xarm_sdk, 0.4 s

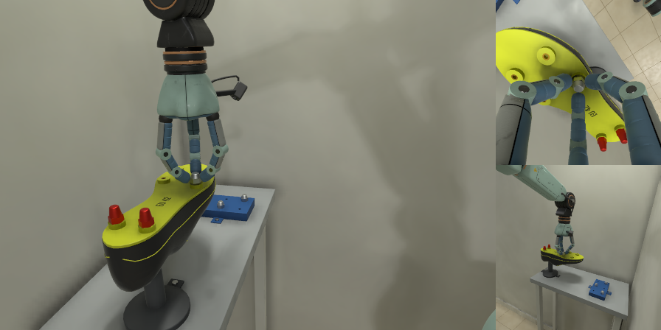R 471 -139 186, 0 0 -100, -18 98 0, 18, tips 0 -17 147, 15 9 146, -15 8 147. Base. Camera 349 329 368, 8 -94 -34, -100 -7 -3
arm.set_servo_cartesian([470.9, -139.4, 185.6, -179.8, 0.0, -169.8])
arm.set_gripper_position(110)
arm.move_thumb(0.0, -17.2, 146.8)
arm.move_index(14.9, 9.0, 146.3)
arm.move_middle(-14.9, 8.4, 146.9)
base.move(0.0, 0.0, 0.0)

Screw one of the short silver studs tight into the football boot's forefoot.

arm.set_servo_cartesian([471.1, -139.2, 185.5, -179.9, 0.0, -121.8])
arm.set_gripper_position(42)
arm.move_thumb(0.0, -12.2, 146.8)
arm.move_index(10.9, 7.0, 146.3)
arm.move_middle(-9.9, 5.4, 146.9)
base.move(-0.1, 0.0, 0.0)
